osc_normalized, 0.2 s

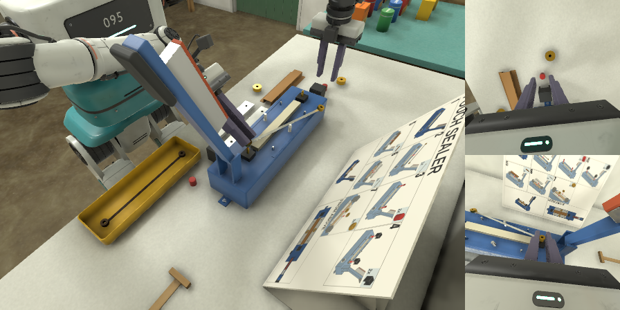R 501 37 928, 79 7 -60, 15 -98 9, 15. L 474 448 858, 0 0 -100, 100 7 0, 35. Camera 804 -300 1385, -48 46 -75, 74 67 -6

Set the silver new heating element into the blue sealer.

[0.002, -0.003, -0.049, 0.000, 0.000, 0.000, 1.00, 0.000, 0.000, 0.000, 0.000, 0.000, 0.000, 0.46]
